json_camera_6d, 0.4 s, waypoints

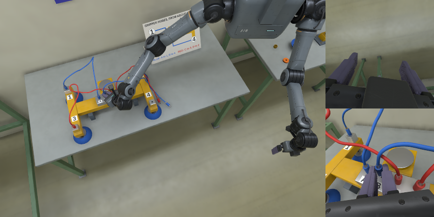R -348 -86 1312, -68 -30 68, 64 -69 34, 15. L 659 235 1178, -1 43 90, -100 0 -1, 94. Base. Camera 1335, 1 -43 -90
{"right": {"position": [-0.348, -0.086, 1.312], "rotation": [-0.368, -0.659, -0.656, 0.639, -0.691, 0.336], "gripper": 0.015}, "left": {"position": [0.659, 0.235, 1.178], "rotation": [0.006, 0.902, -0.432, -1.000, 0.000, -0.013], "gripper": 0.094}, "base": [0.000, 0.000, 0.000]}

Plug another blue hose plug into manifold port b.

{"right": {"position": [-0.347, -0.084, 1.319], "rotation": [-0.369, -0.659, -0.655, 0.639, -0.692, 0.337], "gripper": 0.000}, "left": {"position": [0.659, 0.235, 1.178], "rotation": [0.006, 0.902, -0.432, -1.000, 0.000, -0.013], "gripper": 0.094}, "base": [0.000, 0.000, 0.000]}
